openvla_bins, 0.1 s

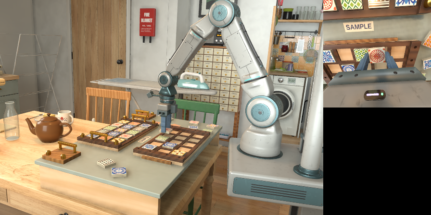R 19 93 1312, -4 97 23, 38 -20 90, 47. Base. Camera 556, 4 -97 -23

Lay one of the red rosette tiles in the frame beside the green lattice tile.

130 129 130 128 130 128 89 128 128 128
